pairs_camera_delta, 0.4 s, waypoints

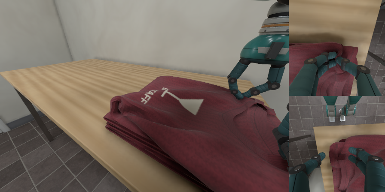R 189 74 86, -6 86 51, -84 -32 44, 58, tips 0 -38 146, 12 37 147, -12 37 147. L 283 -5 295, -3 88 48, 85 27 -46, 0, tips 0 6 142, 12 -9 145, -12 -8 145. Base. Head 32 29. Camera 220, 0 -88 -48

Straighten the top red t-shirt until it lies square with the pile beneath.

R: position x=+0 y=+0 z=+0 grip=+1 thumb thumb_x=+0 thumb_y=+0 thumb_z=+0 index index_x=+0 index_y=+0 index_z=+0 middle middle_x=+0 middle_y=-1 middle_z=+0 | L: position x=+5 y=+5 z=-1 rotation rx=+2.1 ry=-1.7 rz=+3.1 grip=+19 thumb thumb_x=+0 thumb_y=+15 thumb_z=+4 index index_x=+0 index_y=-11 index_z=+2 middle middle_x=+0 middle_y=-11 middle_z=+2 | base forward=+0 left=+0 turn_left=+0.0 | head pan=-0.1 tilt=+0.0
